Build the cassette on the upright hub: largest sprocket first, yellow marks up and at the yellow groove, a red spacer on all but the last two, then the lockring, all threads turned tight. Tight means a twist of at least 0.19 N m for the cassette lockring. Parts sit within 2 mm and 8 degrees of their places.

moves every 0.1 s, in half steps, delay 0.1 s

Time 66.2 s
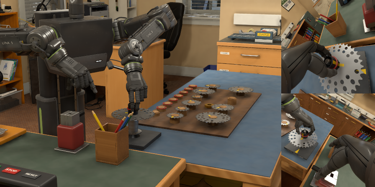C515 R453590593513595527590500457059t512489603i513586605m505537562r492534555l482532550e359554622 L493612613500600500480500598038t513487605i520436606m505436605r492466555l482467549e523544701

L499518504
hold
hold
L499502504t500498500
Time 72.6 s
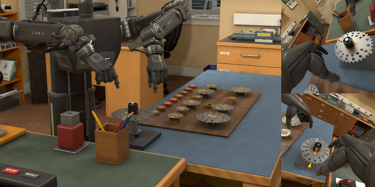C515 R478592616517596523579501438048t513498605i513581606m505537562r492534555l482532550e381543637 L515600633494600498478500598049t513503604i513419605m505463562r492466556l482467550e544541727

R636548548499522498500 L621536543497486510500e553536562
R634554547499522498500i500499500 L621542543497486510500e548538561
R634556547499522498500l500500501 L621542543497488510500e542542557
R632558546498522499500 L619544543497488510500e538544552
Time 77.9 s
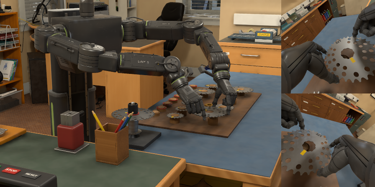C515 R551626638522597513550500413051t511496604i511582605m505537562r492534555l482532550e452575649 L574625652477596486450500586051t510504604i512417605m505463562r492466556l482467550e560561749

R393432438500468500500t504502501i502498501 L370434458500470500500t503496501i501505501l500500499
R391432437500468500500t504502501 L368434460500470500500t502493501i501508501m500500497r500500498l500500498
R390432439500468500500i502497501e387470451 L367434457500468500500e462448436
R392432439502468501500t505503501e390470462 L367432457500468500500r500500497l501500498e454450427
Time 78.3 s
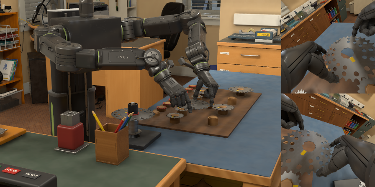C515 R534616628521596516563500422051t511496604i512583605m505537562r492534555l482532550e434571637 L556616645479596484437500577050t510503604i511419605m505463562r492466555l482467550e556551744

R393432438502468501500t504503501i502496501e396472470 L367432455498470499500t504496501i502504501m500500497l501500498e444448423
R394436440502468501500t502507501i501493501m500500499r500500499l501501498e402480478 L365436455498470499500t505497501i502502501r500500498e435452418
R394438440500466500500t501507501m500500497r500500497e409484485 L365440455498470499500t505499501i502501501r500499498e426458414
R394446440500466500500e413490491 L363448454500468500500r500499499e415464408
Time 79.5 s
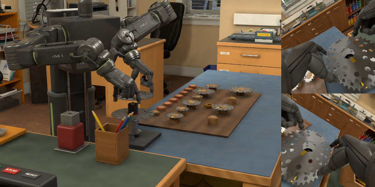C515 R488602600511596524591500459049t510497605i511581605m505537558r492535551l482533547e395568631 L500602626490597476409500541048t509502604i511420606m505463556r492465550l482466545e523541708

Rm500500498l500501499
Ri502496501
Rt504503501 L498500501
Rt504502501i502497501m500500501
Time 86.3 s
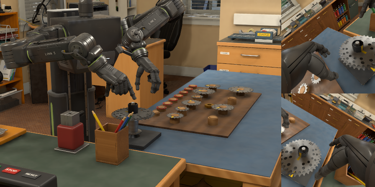C515 R483596597512596526591500458060t513490603i513589604m505536562r492534555l482533550e392567631 L505602639487598483423501564056t513495604i520427605m505427605r492466555l482467550e534534720

R470482502500502500500 L518522557504546495500e548506552
R470480504500502500500 L517524559504546495500e547508554
R468480504 L518524557504546495500
R466478503500502500500 L518524557504546495500
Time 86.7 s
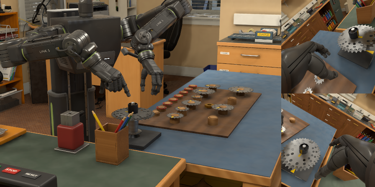C515 R478594597513596526590500457060t513490603i513589604m505536562r492534555l482533550e388566632 L508606648486598489442501581052t512493604i520428605m505428605r492466555l483467550e542534729

R464478503500504500500 L516522556504546495500
R464476503 L516522556504546495500
R464476505 L516522556504546495500
R464476505500502500500 L518524557502546494500e527506553
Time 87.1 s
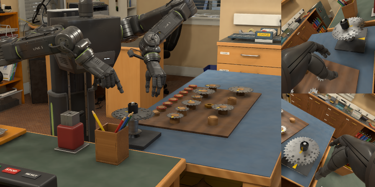C515 R472590597513596526589499455060t513490603i513589604m505536562r492534555l482533550e382565633 L511610657488599495467501594052t512493604i520428605m505428605r492466555l483467550e550536740

R464478505 L518524557502546494500e527508553
R464478505502504501500 L518522557502546494500e528518555
R466478503 L516522556502546494500e530528556
R468480504 L518524557502546494500e532536558
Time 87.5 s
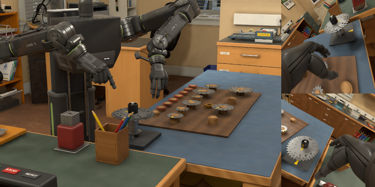C515 R467587597514596525589499454060t513490603i513589604m505536562r492534555l482533550e379564634 L513614665490599498489501599052t512493604i520428605m505428605r492466555l483467550e553537746

R470480502500502500500 L516524556500546494500e528534557
R470482502 L516524556499546496500e526538557
R472482503500502500500 L516524556499546496500e522536556
R472482503 L515524558500548494500e520540555
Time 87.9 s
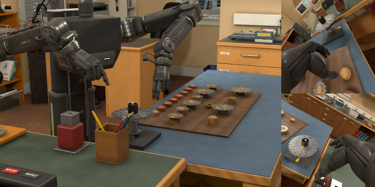C515 R462584597514596526588500453060t513490603i513589604m505536562r492534555l482533550e374563636 L516618675493600500517501599052t512493604i520428605m505428605r492466555l483467550e559544758

R474484503500502500500 L516522556498548493500e518544557
R477486502 L516524556498546493500e516550556
R479488502499502502500 L516526556497546495500e512550553
R481488503 L515528558497546495500
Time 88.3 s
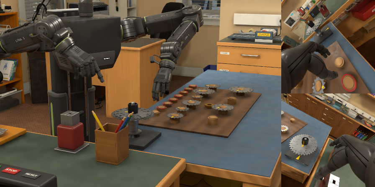C515 R458582597515596526588499452060t513490603i513589604m505536562r492534555l482533550e372563636 L519621682496600501539501592052t512493604i520428605m505428605r492466555l483467550e561550765

R482488504500502500500 L514532554497544495500
R484488504 L512536547497538495500
R487490503 L509534534499528496500
L505524520
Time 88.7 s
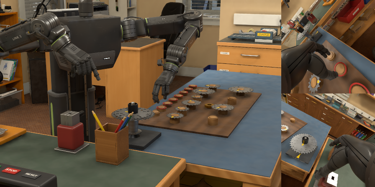C515 R455580597515596525587500451060t513490603i513589604m505536562r492534555l482533550e370562637 L521626690499600500559501581052t512493604i520428605m505428605r492466555l483467550e562556773

hold
R498498501
L499500504500502500500
hold
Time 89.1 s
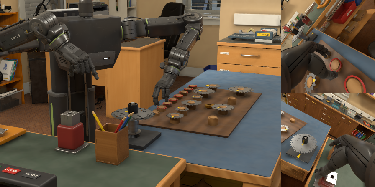C515 R454580597515596526587500451060t513490603i513589604m505536562r492534555l482533550e370562638 L522629693500600500565500576052t512493604i520428605m505428605r492466555l483467550e563558774

hold
L499500502
hold
L499506502
L500518500
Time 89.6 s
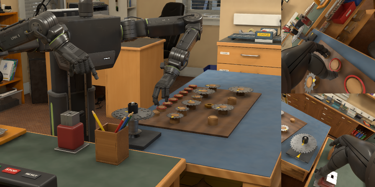C515 R454580597515596525587500451060t513490603i513589604m505536562r492534555l482533550e370562638 L522630693500600500565500576052t512493604i520428605m505428605r492466555l483467550e563558774

L498528499
L498530499
L499524502
L499516502
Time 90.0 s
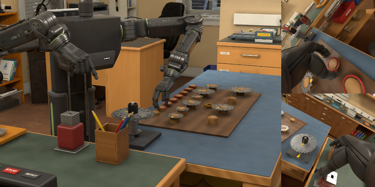C515 R454580597515596525587500451060t513490603i513589604m505536562r492534555l482533550e370562638 L522633692500600500565500576052t512493604i520428605m505428605r492466555l483467550e563560773

hold
hold
hold
hold
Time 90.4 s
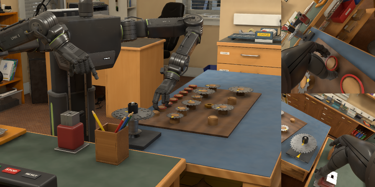C515 R454580597515596525587500451060t513490603i513589604m505536562r492534555l482533550e370562638 L522635692500600500565500576052t512493604i520428605m505428605r492466555l483467550e563561772

hold
hold
L498498501
hold
hold
L498500501
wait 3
L499498502
L499498502502498501500
hold
hold
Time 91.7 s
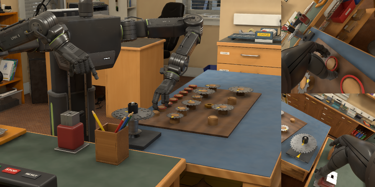C515 R454580597515596525587500451060t513490603i513589604m505536562r492534555l482533550e370562638 L522635692500600500565500576052t512493604i520428605m505428605r492466555l483467550e563561772

L499498504500500500500
hold
hold
hold
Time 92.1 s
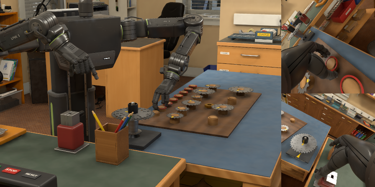C515 R454580597515596525587500451060t513490603i513589604m505536562r492534555l482533550e370562638 L522635692500600500565500576052t512493604i520428605m505428605r492466555l483467550e563561772

Lt500497500i500503500m500503500
Lt500495500i500505500m500505500
Lm500505500
Lt500495500i500505500m500505500
Lt500496500i500505500m500505500
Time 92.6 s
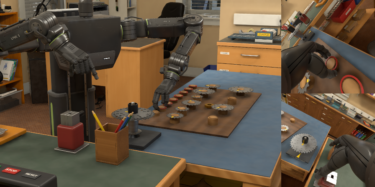C515 R454580597515596525587500451060t513490603i513589604m505536562r492534555l482533550e370562638 L522635692500600500565500576043t513489604i520433605m505433605r492466555l483467550e563561772

Lt500496500m500504500
Lt500499500i500501500m500501500
Ll500500499
Lr500500499
hold
Lt500498500i500501500m500501500
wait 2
L499496502
L499490502
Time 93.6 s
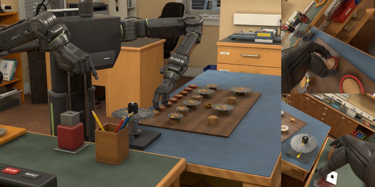C515 R454580597515596525587500451060t513490603i513589604m505536562r492534555l482533550e370562638 L522635692500600500565500576038t513487605i520436606m505436606r492466554l482467549e563561772

L498478499
L497466495500498500500
L490456475500492500500e498472479
L482452452500484500500e495462451
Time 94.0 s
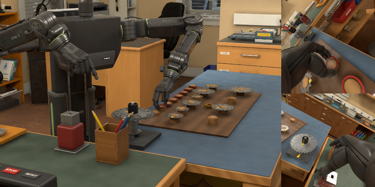C515 R454580597515596525587500451060t513490603i513589604m505536562r492534555l482533550e370562638 L522632692500600500565500576038t513487605i520436606m505436606r492466554l482467549e563560772

L471446424500474500500
L464442403500468500500
L459438391498464499500
L456436387498462499500
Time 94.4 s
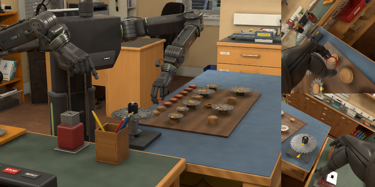C515 R454580597515596525587500451060t513490603i513589604m505536562r492534555l482533550e370562638 L518623680500600501553499585038t513487605i520436606m505436606r492466554l482467549e561551759

L455434384498460499500e459450391
L455434384498460501500e449450391
L455434382498460501500
L455436382498460499500
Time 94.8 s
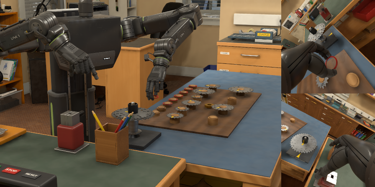C515 R454580597515596525587500451060t513490603i513589604m505536562r492534555l482533550e370562638 L512615663500600501537499593038t513487605i520436606m505436606r492466554l482467549e556545746

L455436382496460499500
L455438382496460499500t501498500
L456444380496458499500e415478402
L455452378498458499500e405486401
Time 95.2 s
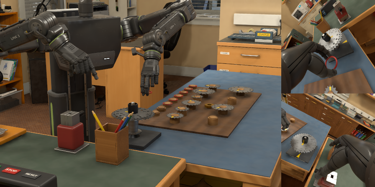C515 R454580597515596525587500451060t513490603i513589604m505536562r492534555l482533550e370562638 L505605644500600501516499599038t513487605i520436606m505436606r492466554l482467549e545539730

L455466378498458499500e395500399
L456478380498460499500t500498500
L461498394496464499500e405542414
L467516414496470499500e422562427
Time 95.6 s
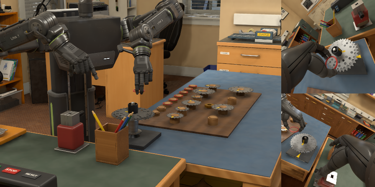C515 R454580597515596525587500451060t513490603i513589604m505536562r492534555l482533550e370562638 L498599625500600502493498600038t513487605i520436606m505436606r492466554l482467549e530538714

L480532445496480499500e454568450
L489540472e479566469
L496532491498494499500
hold
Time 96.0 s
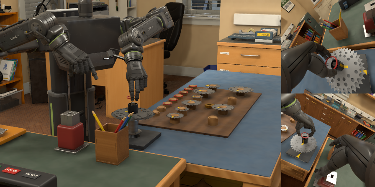C515 R454580597515596525587500451060t513490603i513589604m505536562r492534555l482533550e370562638 L493603613500600501480499598038t513487605i520436606m505436606r492466554l482467549e521549704

hold
hold
hold
hold
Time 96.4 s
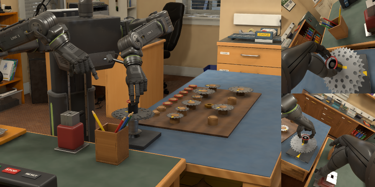C515 R454580597515596526587500451060t513490603i513589604m505536562r492534555l482533550e370562638 L493605613500600500479500598038t513487605i520436606m505436606r492466554l482467549e521550704

hold
hold
L503498505
hold
hold
Lt499499500
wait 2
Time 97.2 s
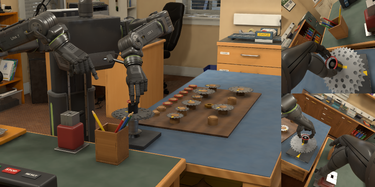C515 R454580597515596526587500451060t513490603i513589604m505536562r492534555l482533550e370562638 L493605613500600500479500598038t513487605i520436606m505436606r492466554l482467549e521550704

L501500504
L500502506e502512499
hold
hold
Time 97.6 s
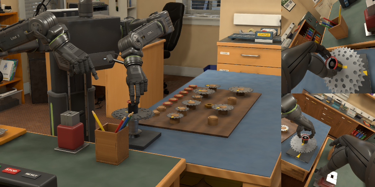C515 R454580597515596526587500451060t513490603i513589604m505536562r492534555l482533550e370562638 L493605613500600500479500598039t512487605i520436606m505436606r492466554l482467549e521550704

hold
hold
L499500504
Le501516498
L499504504
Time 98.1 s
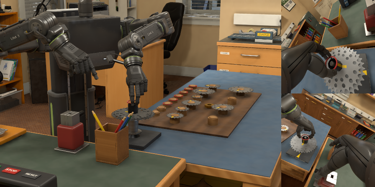C515 R454580597515596526587500451060t513490603i513589604m505536562r492534555l482533550e370562638 L493606613500600500479500598039t512487605i520436606m505436606r492466554l482467549e522551704

L499506502e502526499
L499508502e501528496
L501508502e502526499
L501512504e502524499
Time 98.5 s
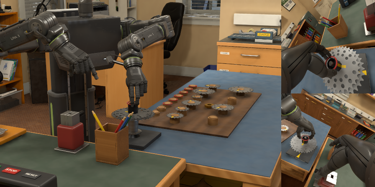C515 R454580597515596526587500451060t513490603i513589604m505536562r492534555l482533550e370562638 L493607613500600500479500598039t512487605i520436606m505436606r492466554l482467549e522554704

L501512504e502526499
L499516504t501498500e501528498
L499520504e499528498
L499524504e497530495
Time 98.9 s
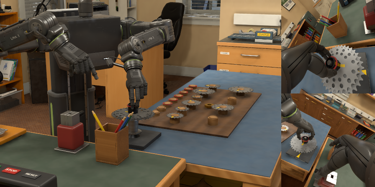C515 R454580597515596525587500451060t513490603i513589604m505536562r492534555l482533550e370562638 L493609613500600500479500598038t512487605i520436606m505436606r492466554l482467549e523558704

L499524502e499534498
L501520502e499532498
L501516504e499528498
L501512504
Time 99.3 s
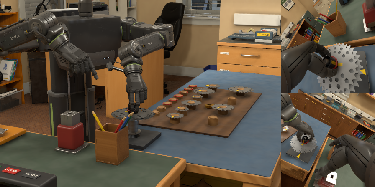C515 R454580597515596525587500451060t513490603i513589604m505536562r492534555l482533550e370562638 L493613613500600500479500598038t513487605i520436606m505436606r492466554l482467549e523562704

hold
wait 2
L499500504t500499500
L499498504
L499486504t500501500i500499500m500499500
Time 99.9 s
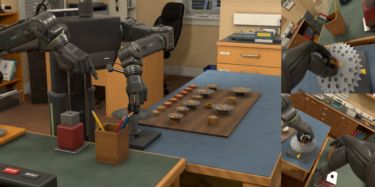C515 R454580597515596526587500451060t513490603i513589604m505536562r492534555l482533550e370562638 L493613613500600500479500598038t513487605i520436606m505436605r492466554l482467549e523565704

L501472504t500502500i500498500m500498500
L501452504t500502500i500497500m500497500
L501436504t500503500i500497500m500496500
L501426504t500505500i500494500m500494500r500500501
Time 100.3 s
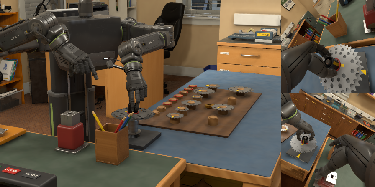C515 R454580597515596526587500451060t513490603i513589604m505536562r492534555l482533550e370562638 L493609613500600500479500598042t513489605i520434606m505434606r492466554l482467549e523563704

L499428504l500500501
L501446502
hold
hold
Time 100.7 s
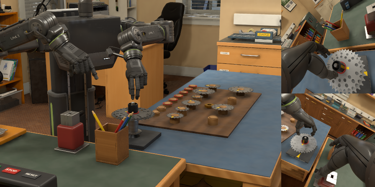C515 R454580597515596526587500451060t513490603i513589604m505536562r492534555l482533550e370562638 L493599613500600500479500598052t513493605i520428606m505429605r492466555l482467550e523558704

L499494504
hold
hold
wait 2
Li500499500m500501500
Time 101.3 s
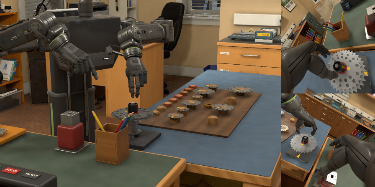C515 R454580597515596526587500451060t513490603i513589604m505536562r492534555l482533550e370562638 L493598613500600500479500598052t513493605i520428606m505429605r492466555l482467550e523557704

Lt500504500i498495500m499510497
Lt500510500i496489500m499526484
Lt500515499i495485499m500531468
Lt500514498i495488498m501524465
hold
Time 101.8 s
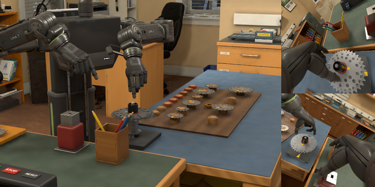C515 R454580597515596526587500451060t513490603i513589604m505536562r492534555l482533550e370562638 L493598613500600500479500598056t513505605i516414605m504458582r492466555l482467550e523557704

Li498498499
Lm500501495
Lm500500496
hold
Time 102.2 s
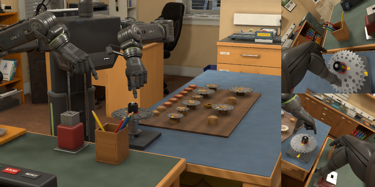C515 R454580597515596526587500451060t513490603i513589604m505536562r492534555l482533550e370562638 L493598613500600500479500598061t513511603i513411604m505464564r492466555l482467550e523557704

B500501502
B501505510
B501510523
B501516536
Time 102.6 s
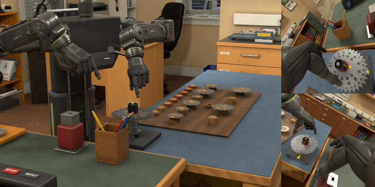C515 R460580598514595526589499454060t513490603i513589604m505536562r492534555l482533550e376562637 L499598616500600500476500597061t513511603i513411604m505464563r492466555l482467550e527557708

B502521547
B502525556
B502528564
B502531570
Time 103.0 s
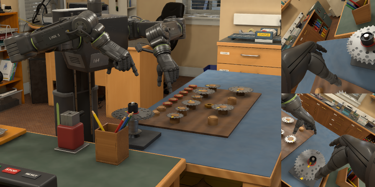C515 R490580609510596528594500467060t513490603i513589604m505536562r492534555l482533550e396562635 L526598632500600500463500593061t513511603i513411604m505464563r492466555l482467550e537557724

B502533574
B501534576
B501533575
B502532571
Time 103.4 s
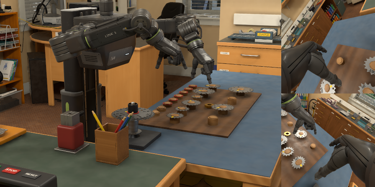C515 R533580634503596529599500489060t513490603i513589604m505536562r492534555l482533550e434562638 L562598664500600500443500582061t513511603i513411604m505464563r492466555l482467550e552557756

B502529565
B502526558
B501522549
B501517538
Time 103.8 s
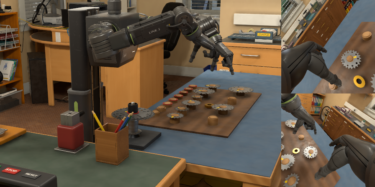C515 R566580665497596529600500509060t513490603i513589604m505536562r492534555l482533550e472562650 L588598701500600500427500568061t513511603i513411604m505464563r492466555l482467550e560557792

B501511526
B501506514
hold
hold
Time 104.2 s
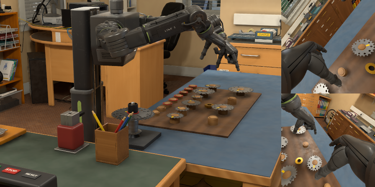C515 R573579674496596529599500515060t513490603i513589604m505536562r492534555l482533550e480562654 L593598711500600500424500565061t513511603i513411604m505464563r492466555l482467550e561557801

hold
hold
hold
hold
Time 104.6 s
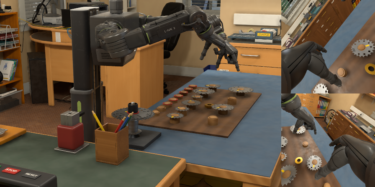C515 R572580674496596529599500514060t513490603i513589604m505536562r492534555l482533550e481562654 L593598710500600500424500565061t513511603i513411604m505464563r492466555l482467550e561557801

hold
hold
hold
hold
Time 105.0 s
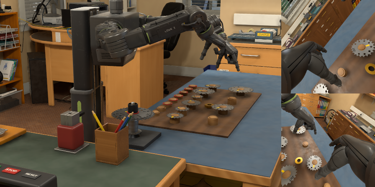C515 R572580674496596529599500514060t513490603i513589604m505536562r492534555l482533550e481562654 L593598710500600500424500565061t513511603i513411604m505464563r492466555l482467550e561557801

hold
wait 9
R514514526500502500500t500504501i500495501 L506508522498494501500t500493502i500507502
R531532552500504500500 L517518544495488505500t500490503i500511503m500500499l500500499
R551550578500504500500t500504501 L529528568492480506500t500494501i500506501l500501500
